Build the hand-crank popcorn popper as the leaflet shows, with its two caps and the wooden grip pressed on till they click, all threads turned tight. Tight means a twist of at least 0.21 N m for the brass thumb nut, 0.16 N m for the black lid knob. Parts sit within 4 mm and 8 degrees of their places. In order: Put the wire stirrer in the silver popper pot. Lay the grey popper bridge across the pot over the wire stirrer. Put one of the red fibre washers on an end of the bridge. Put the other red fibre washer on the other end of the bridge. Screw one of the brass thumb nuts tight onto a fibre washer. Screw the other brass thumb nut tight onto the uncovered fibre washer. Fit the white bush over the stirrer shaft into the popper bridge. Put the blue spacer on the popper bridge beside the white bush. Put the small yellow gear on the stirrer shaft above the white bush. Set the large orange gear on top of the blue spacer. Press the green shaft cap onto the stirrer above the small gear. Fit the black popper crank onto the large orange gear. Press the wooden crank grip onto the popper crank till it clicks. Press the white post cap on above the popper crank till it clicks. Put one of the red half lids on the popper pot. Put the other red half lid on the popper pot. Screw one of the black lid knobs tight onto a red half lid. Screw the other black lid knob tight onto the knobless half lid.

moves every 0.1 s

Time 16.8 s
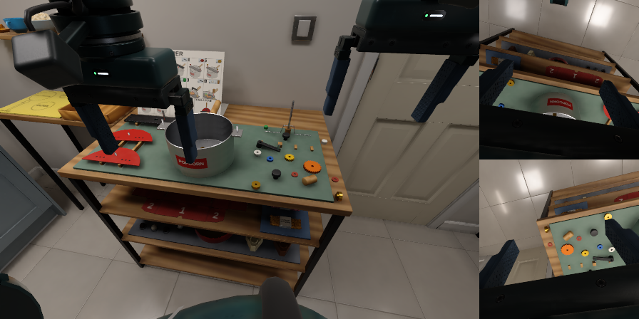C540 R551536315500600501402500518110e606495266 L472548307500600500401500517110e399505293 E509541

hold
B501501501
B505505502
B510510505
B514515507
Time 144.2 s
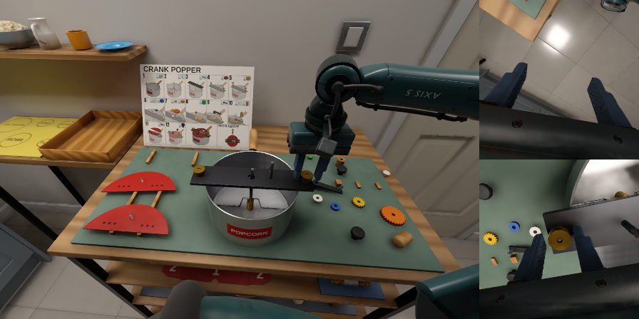C540 R543584331500600500400500505036e611531302 L396577293500600500529500404078e369529224 E487541

R500500500500498500500
R500500500500500500464
hold
hold
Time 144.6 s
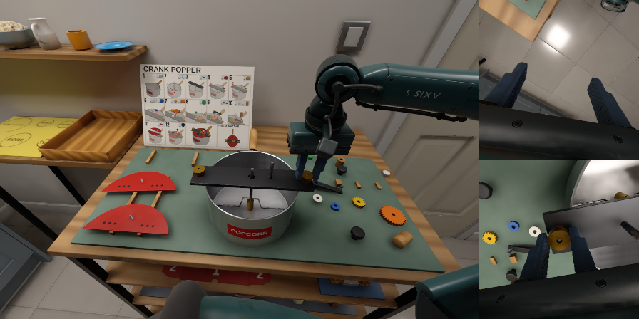C540 R543584331500600500400500505026e611531302 L396577293500600500529500404078e369529224 E487541

hold
R500500500500503500500
R500500500500522500500
R500500500500543499500e501495499
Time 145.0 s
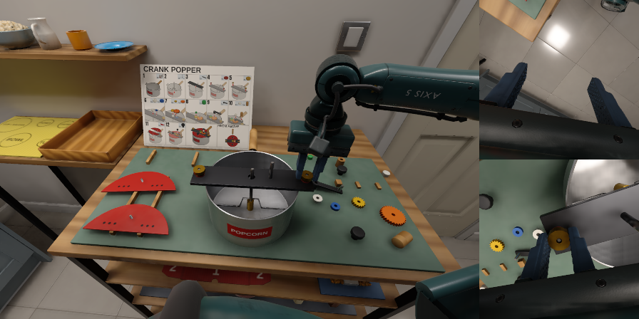C540 R543584331500600500404500528025e611531302 L396577293500600500529500404078e369529224 E487541

R501500500500552499500
R501500500500553499500
R501500500500552499500
R501500500500553499500e499496500
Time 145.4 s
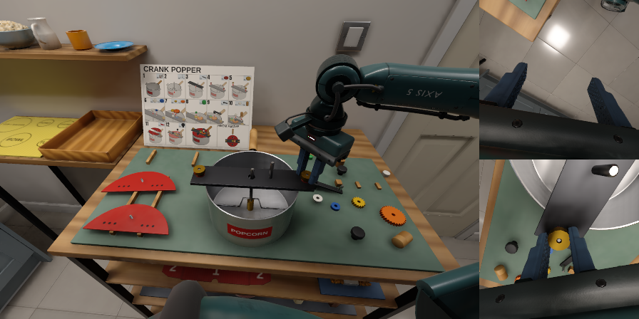C540 R543584331499600500453499588025e611530302 L396577293500600500529500404078e369529224 E487541

R501500500500553499500
R501500500500553499500
R501500500500553499500e499496500
R501500500499553499500
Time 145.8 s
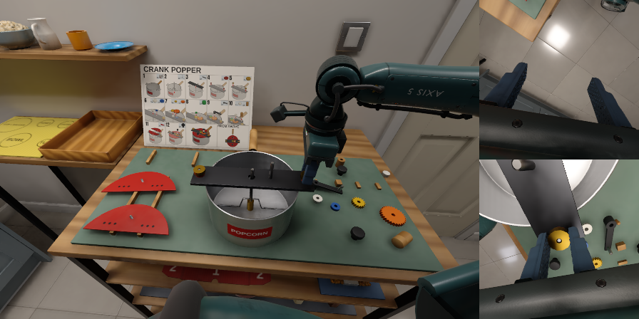C540 R543584331499600501531500595025e611529302 L396577293500600500529500404078e369529224 E487541

R501500500499553499500
R501500500500553499500e498495500
R501500500500554499500
R501500500500554499500
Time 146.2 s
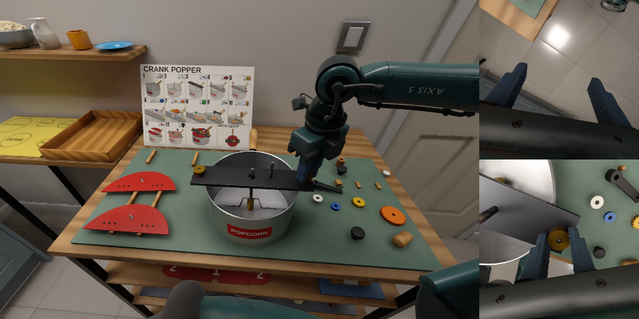C540 R543584331500600500590500543025e611527301 L396577293500600500529500404078e369529224 E487541

R501500500500553499500
R501500500500553499500e499496500
R501500500500553499500
R501500500500549499500
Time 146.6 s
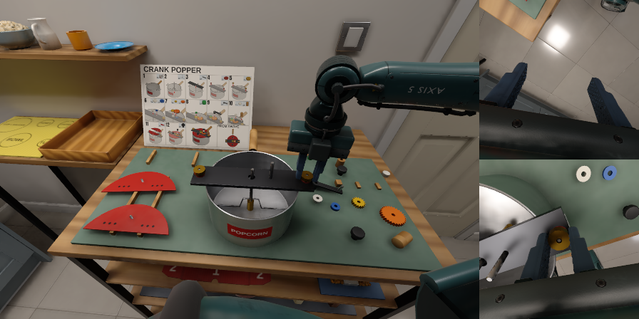C540 R543584331500600500597500475025e611526301 L396577294500600500529500404078e369529224 E487541

R501500500500532499500
hold
hold
hold
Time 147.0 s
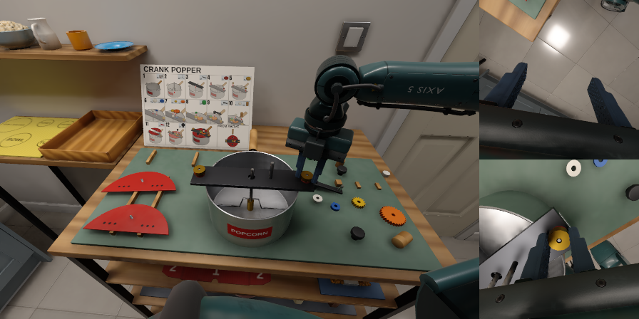C540 R543584331500600500587500451025e611526301 L396577293500600500529500404078e369529224 E487541

R501500500500525500500e499495499
R501500500500544500500
R501500500500533500500
R501500500499513500500
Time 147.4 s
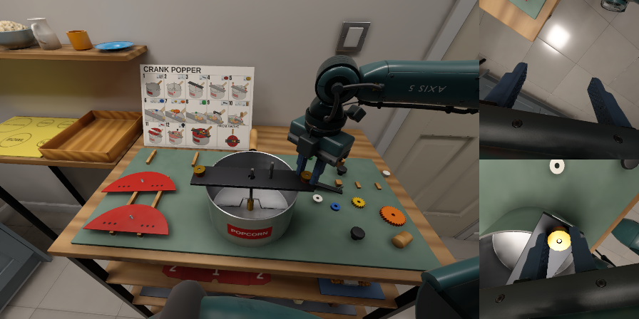C540 R543584331500600501561501421027e611525301 L396577293500600500529500404078e369529224 E487541

hold
hold
R500500500500501499512
hold
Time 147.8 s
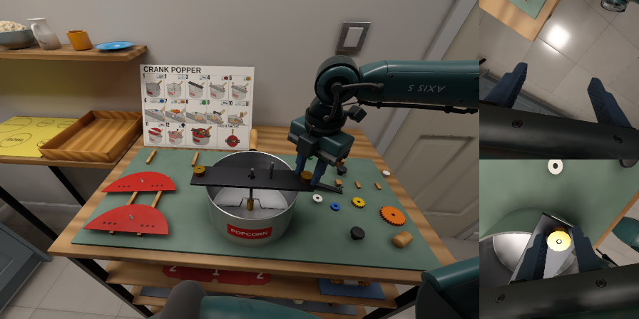C540 R543584331500600500559500419033e611525301 L396577293500600500529500404078e369529224 E487541

R500500500500501500500
hold
hold
hold
R500490500
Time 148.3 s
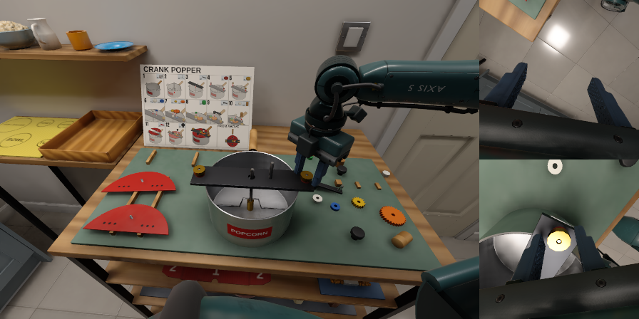C540 R543584331500600500558500419039e611525301 L396577293500600500529500404078e369529224 E487541

R503481502500499500500
R517480509500496500500
R530488517500494500500
R533509518500492500500
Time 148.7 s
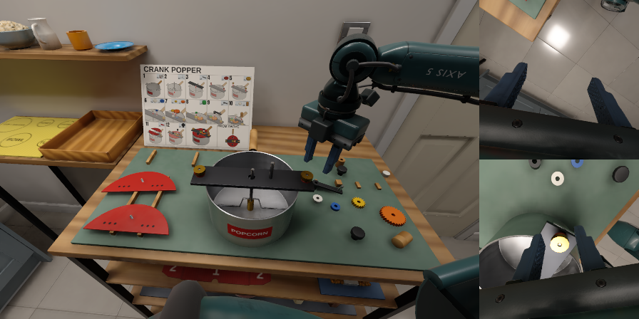C540 R550577335500600500563500422039e614525297 L396577294500600500529500404078e369529224 E487541

R528531515500490500500
R520545511500489500500e507514495
R512549507500490500500
R506544503501493500500
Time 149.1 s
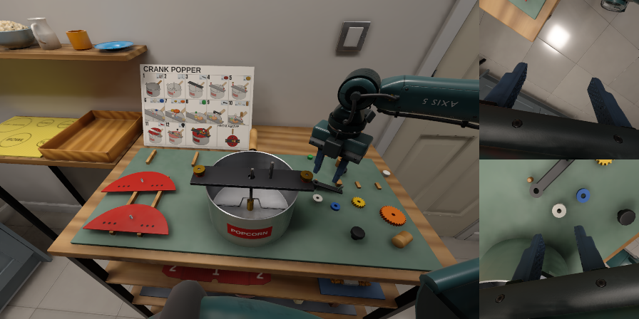C540 R559591339500600499573500431039e618531295 L396577293500600500529500404078e369529224 E487541

R502535501501495500500
R500519500
R500506500
hold
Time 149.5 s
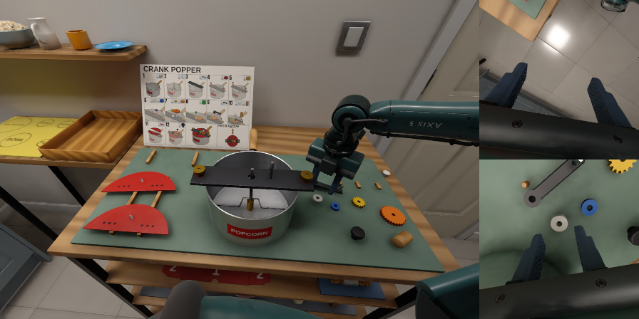C540 R560604340500600500577500436039e618534296 L396577293500600500529500404078e369529224 E487541

hold
R500507500
R500516500
R500521500
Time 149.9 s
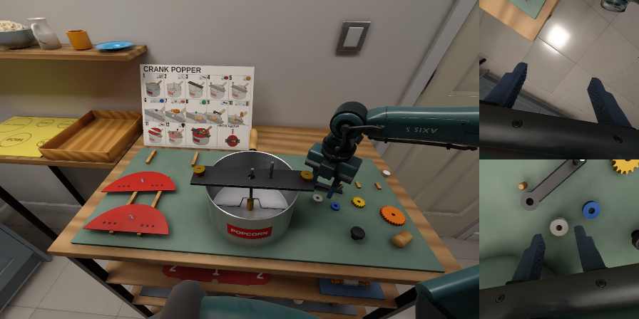C540 R560608340500600500577500436039e618536296 L396577293500600500529500404078e369529224 E487541

R500521500
R500518500
R500513499
R500507499
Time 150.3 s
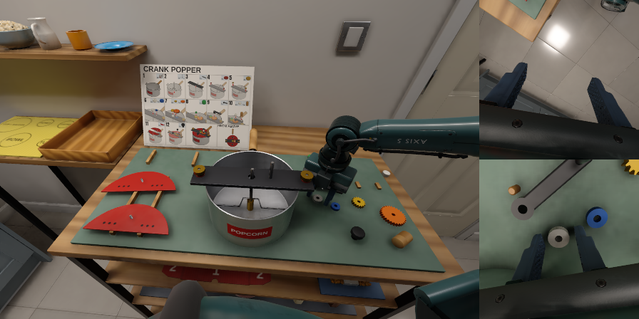C540 R560615340500600500577500436039e617538297 L396577293500600500529500404078e369529224 E487541

hold
hold
R500499500500500500461
hold
R500500500
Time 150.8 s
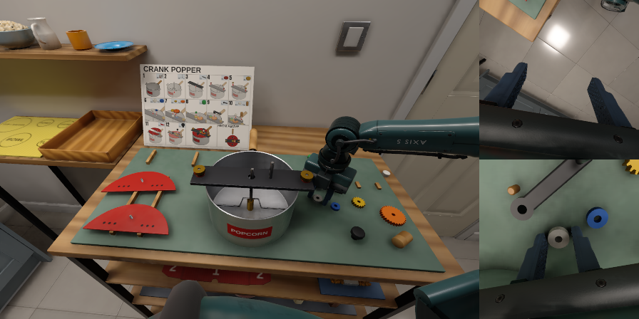C540 R560615340500600500577500436027e617538297 L396577293500600500529500404078e369529224 E487541

hold
hold
hold
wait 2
R500490501500499500500
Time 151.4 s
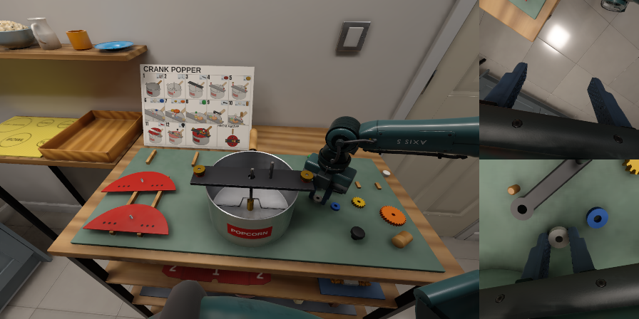C540 R560615340500600500577500436024e617538297 L396577293500600500529500404078e369529224 E487541

R500479501e502491497
R499469500500498500500
R498464499500497500500
R497457500500496499500
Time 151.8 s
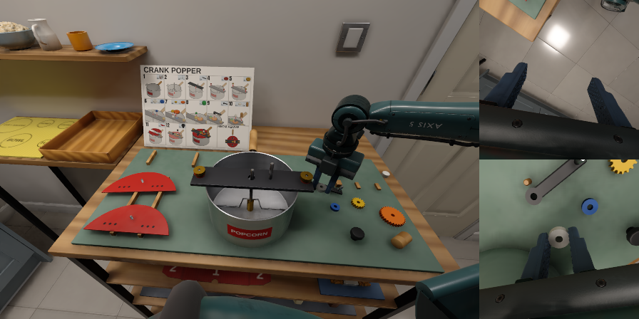C540 R559601340500600501579501439024e618535295 L396577293500600500529500404078e369529224 E487541

R495452500499495499500
R492451499499493500500
R490452498500492500500e494483502
R486454497500493500500e490479504
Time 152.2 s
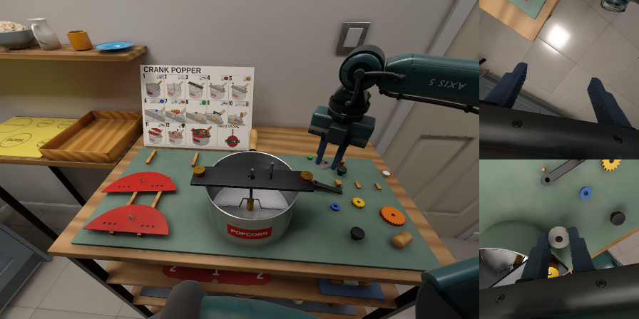C540 R555579339500600500585500448024e616528296 L396577293500600500529500404078e369529224 E487541

R481455496499493500500
R474459495499492500500
R467464494500492500500
R461475493500492500500
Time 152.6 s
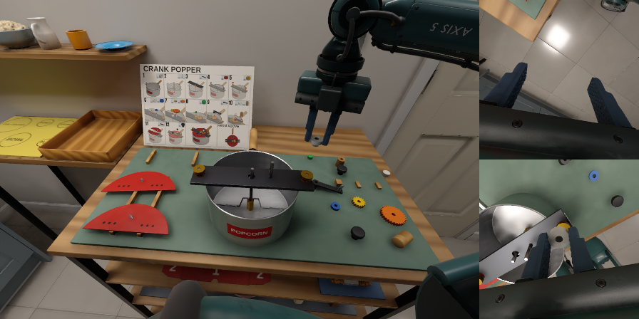C540 R545563337500600500590500457024e609518300 L396576293500600500529500404078e369529224 E487541

R456485492500492500500
R453498491500492500500
R453509490500493501500e467490517
R456519491500494501500
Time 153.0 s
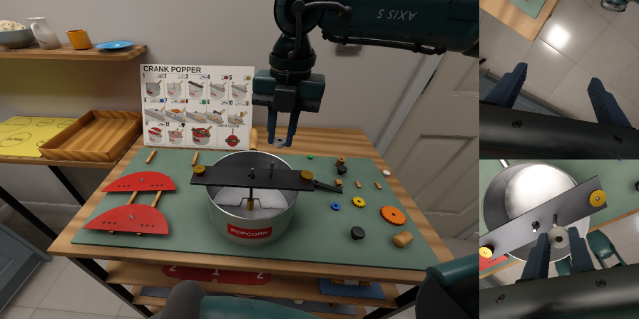C540 R525561334501600500595499468024e594512309 L396577293500600500529500404078e369529224 E487541

R460525492500494501500
R470528494500496501500
R481525496500497500500
R492515498
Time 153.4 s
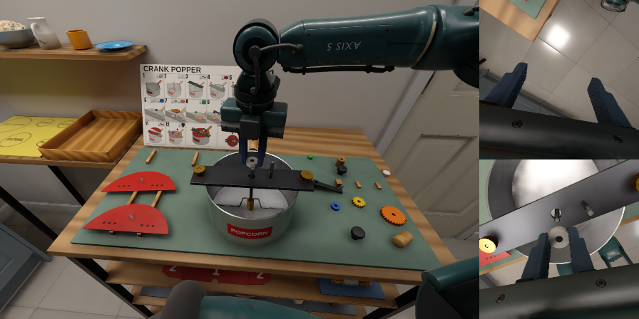C540 R511572331501600500597499474024e583514315 L396577293500600500529500404078e369529224 E487541

R498505499
hold
hold
R503504506
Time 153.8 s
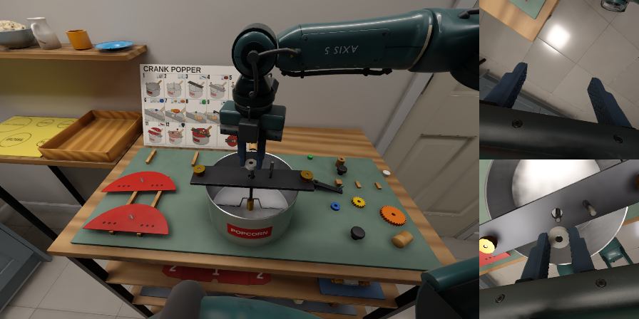C540 R511574331500600500597500475024e583515316 L396577293500600500529500404078e369529224 E487541

R504509511
R503510508
R501509503
R500505500
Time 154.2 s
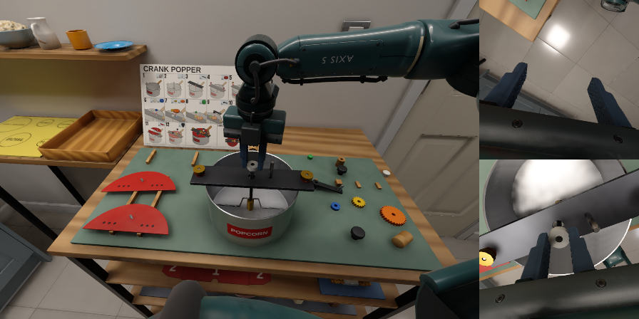C540 R512578334501600500597499475024e583517316 L396577293500600500529500404078e369529224 E487541

hold
hold
R500508500
R499516501
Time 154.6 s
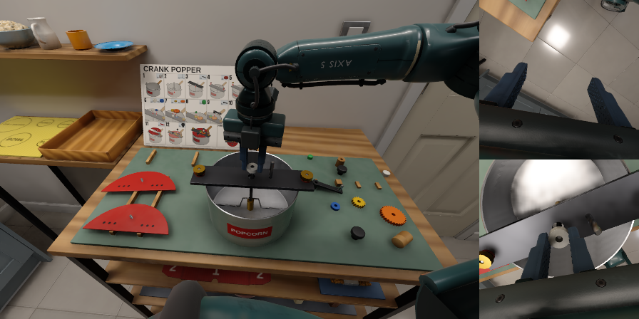C540 R512580334501600500597499475024e583518317 L396577294500600500529500404078e369529224 E487541

R499516501
R499510500500500501500
R500505499
hold
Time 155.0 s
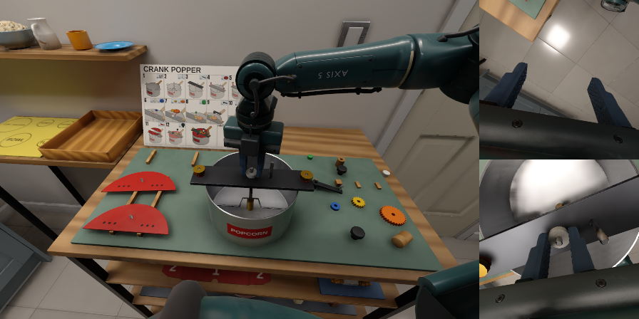C540 R511583335500600501597500475024e583520317 L396577294500600500529500404078e369529224 E487541

hold
R500500500
R500498500
R500497500
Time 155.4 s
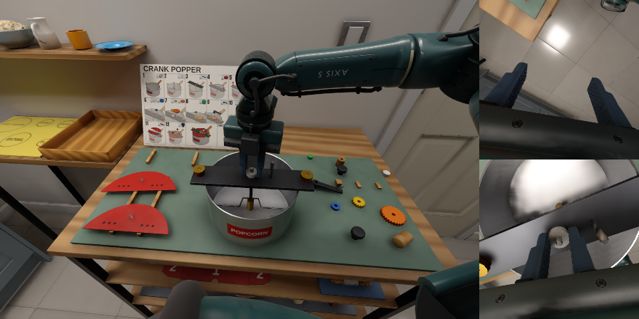C540 R512583334500600500597500475024e583520317 L396577293500600500529500404078e369529224 E487541

hold
hold
hold
R500503500
R500506499
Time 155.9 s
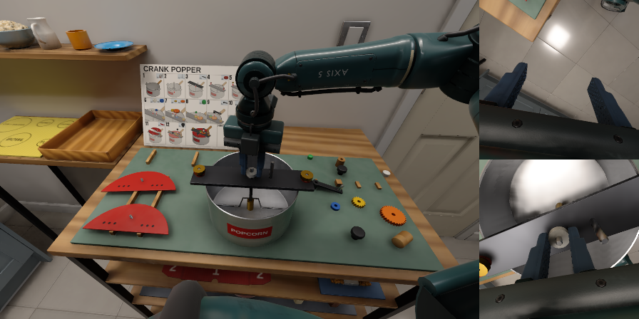C540 R512583334500600500597500475024e583520317 L396577293500600500529500404078e369529224 E487541

hold
hold
R500500500
R500498500
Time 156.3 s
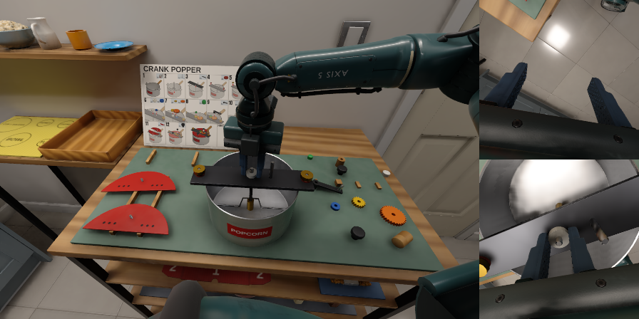C540 R512583334500600500597500475024e583520317 L396577293500600500529500404078e369529224 E487541

R500497500
hold
hold
hold
R500503500
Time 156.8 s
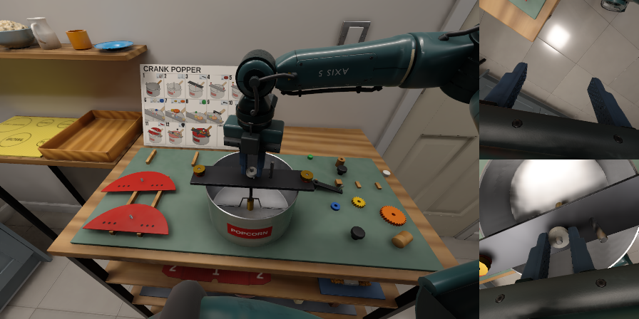C540 R512583334500600500597500475024e583520317 L396577293500600500529500404078e369529224 E487541

R500506499
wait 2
R500503500
R500501500
R500498500e499495499
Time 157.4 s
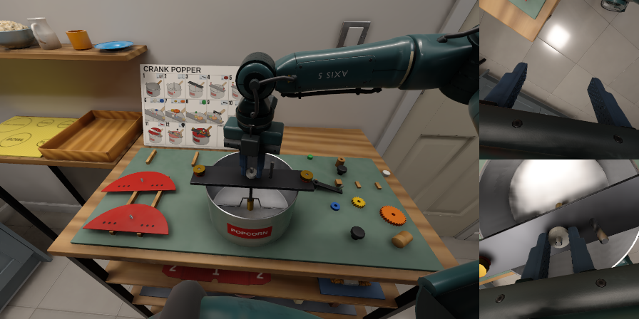C540 R512583334500600500597500475024e583520317 L396577294500600500529500404078e369529224 E487541

R500497500
hold
R500499500
hold
hold
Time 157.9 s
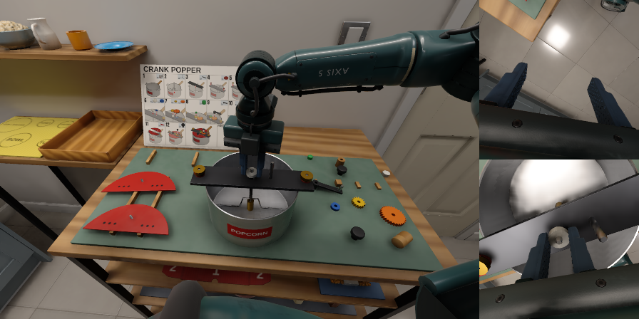C540 R512583334500600500597500475024e583519317 L396577293500600500529500404078e369529224 E487541

R500503500
R500506501
R500505501
hold
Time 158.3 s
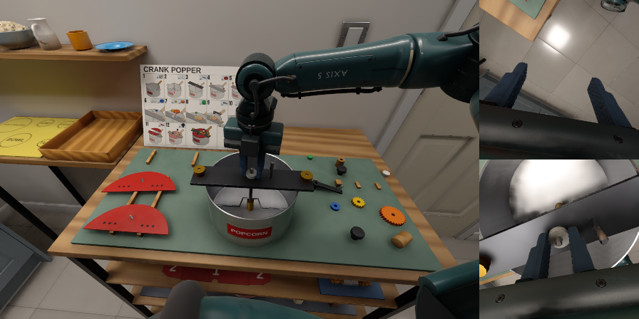C540 R512584334500600500597500475024e583519317 L396577294500600500529500404078e369529224 E487541

hold
R500500501
R500497501
hold
R500498500
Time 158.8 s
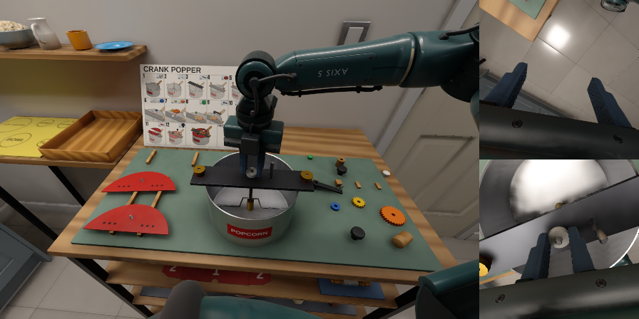C540 R512583335500600500597500475024e583519317 L396577293500600500529500404078e369529224 E487541

hold
hold
R500501499
R499502499
R499504499
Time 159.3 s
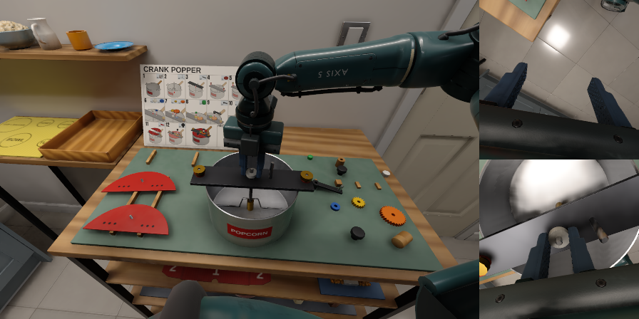C540 R511583334500600500597500475024e583519317 L396577293500600500529500404078e369529224 E487541

R500504500
R500504500
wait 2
R500501500
R500498500
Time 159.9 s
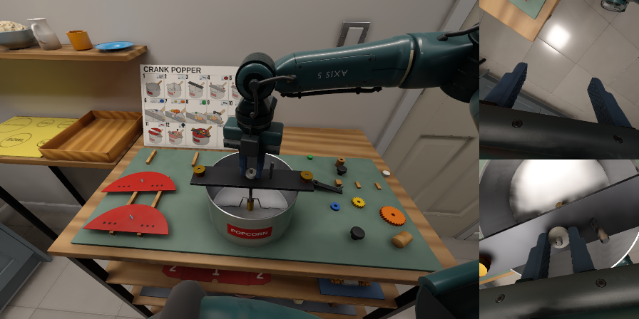C540 R511583334500600500597500475024e583519317 L396577293500600500529500404078e369529224 E487541

R500497500
hold
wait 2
R501501500
R502502500
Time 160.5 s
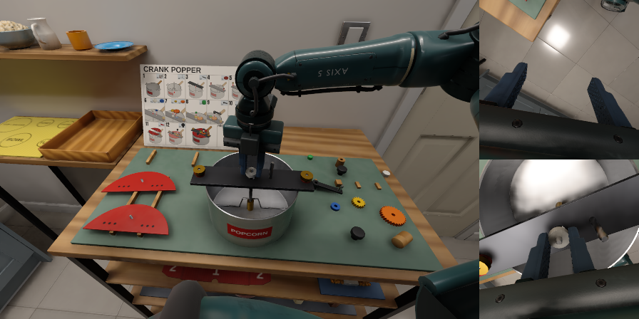C540 R511583334500600500597500475024e583519317 L396577293500600500529500404078e369529224 E487541

R501504500
R500505500
hold
hold
hold
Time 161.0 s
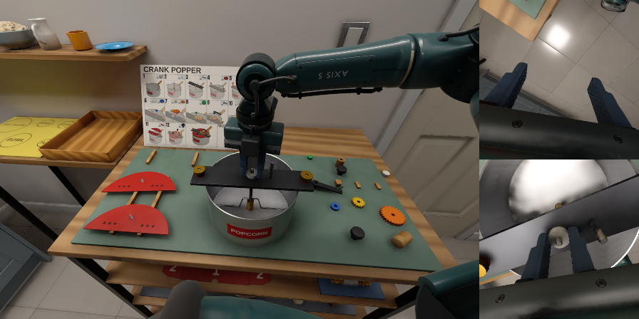C540 R512584334500600500597500475024e583520317 L396577294500600500529500404078e369529224 E487541

R500503500497500500500
R499502500494500500500
hold
hold
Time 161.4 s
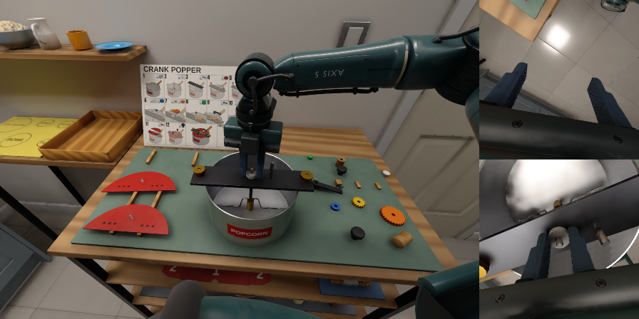C540 R512584334500600495597499475024e583520318 L396577293500600500529500404078e369529224 E487541

R499501499
R499502499
R499502499499500500500
hold
hold
